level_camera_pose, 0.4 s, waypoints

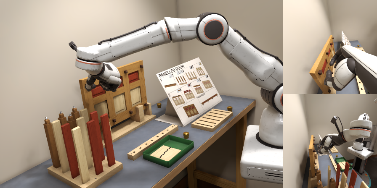R -229 320 1166, -47 71 52, 72 -2 69, 9, tips 24 45 155, 25 89 157, 9 61 105, -14 57 94, -31 56 85. Base. Camera 610, -3 30 95, 99 11 0
R443580541453571552572498569009t500500500i500500500m500500500r500500500l500500500 B500500500

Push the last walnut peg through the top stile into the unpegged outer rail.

R456580530453572552572498569027t499486502i498513502m500500501r500499500l501500500
